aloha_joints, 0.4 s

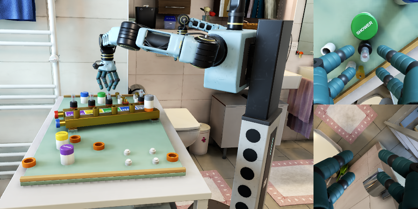R joints 96 63 -80 100 -85 104 127, 473 -310 188, 0 0 -100, -1 100 0, 34, tips 18 -25 131, 19 25 131, -19 25 131, -19 -24 131. L joints 101 23 -113 60 -72 80 34, 598 177 83, 0 1 -100, 100 2 0, 30, tips 19 23 131, 19 -23 131, -19 -23 131, -19 23 131. Torso joints 663. Base. Camera -353 1134 432, 54 -79 -31, -82 -57 4
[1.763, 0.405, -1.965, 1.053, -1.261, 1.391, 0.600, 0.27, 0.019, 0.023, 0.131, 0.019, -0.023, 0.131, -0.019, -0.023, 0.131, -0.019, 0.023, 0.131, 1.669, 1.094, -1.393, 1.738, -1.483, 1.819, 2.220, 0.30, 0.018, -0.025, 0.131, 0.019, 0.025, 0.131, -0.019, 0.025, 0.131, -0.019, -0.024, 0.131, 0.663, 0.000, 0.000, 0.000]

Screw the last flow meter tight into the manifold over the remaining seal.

[1.716, 0.400, -1.980, 1.054, -1.278, 1.339, 0.608, 0.18, 0.019, 0.017, 0.130, 0.019, -0.015, 0.129, -0.019, -0.015, 0.129, -0.019, 0.016, 0.129, 1.668, 1.094, -1.393, 1.738, -1.483, 1.818, 2.220, 0.30, 0.018, -0.025, 0.131, 0.019, 0.025, 0.131, -0.019, 0.024, 0.131, -0.019, -0.024, 0.131, 0.663, 0.000, 0.000, 0.000]
